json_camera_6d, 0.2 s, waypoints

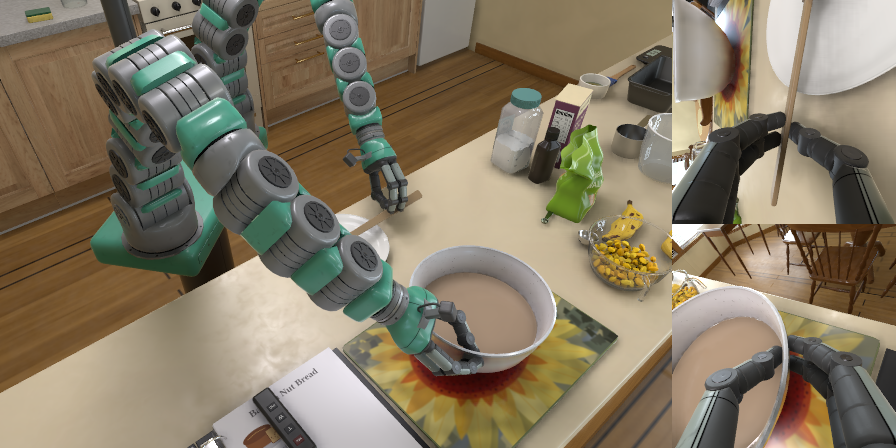R 194 190 741, 78 53 34, -31 79 -52, 0, tips 0 -7 145, 12 9 146, -12 8 146. L 121 -37 1083, 29 95 -11, -44 24 87, 0, tips 0 11 145, 12 -5 145, -12 -9 145. Camera 746, -2 -75 -66
{"right": {"position": [0.194, 0.190, 0.741], "rotation": [0.547, -0.302, -0.781, -0.308, 0.794, -0.523], "gripper": 0.000, "thumb": [0.000, -0.007, 0.145], "index": [0.012, 0.009, 0.146], "middle": [-0.012, 0.008, 0.146]}, "left": {"position": [0.121, -0.037, 1.083], "rotation": [-0.850, 0.202, -0.486, -0.439, 0.237, 0.867], "gripper": 0.000, "thumb": [0.000, 0.011, 0.145], "index": [0.012, -0.005, 0.145], "middle": [-0.012, -0.009, 0.145]}}

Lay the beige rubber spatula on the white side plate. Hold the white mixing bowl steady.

{"right": {"position": [0.194, 0.190, 0.741], "rotation": [0.548, -0.302, -0.780, -0.307, 0.795, -0.523], "gripper": 0.000, "thumb": [0.000, 0.013, 0.133], "index": [0.012, -0.009, 0.138], "middle": [-0.012, -0.009, 0.138]}, "left": {"position": [0.120, -0.028, 1.091], "rotation": [-0.848, 0.201, -0.490, -0.445, 0.232, 0.865], "gripper": 0.000, "thumb": [0.000, -0.004, 0.138], "index": [0.012, 0.013, 0.134], "middle": [-0.012, 0.008, 0.137]}}
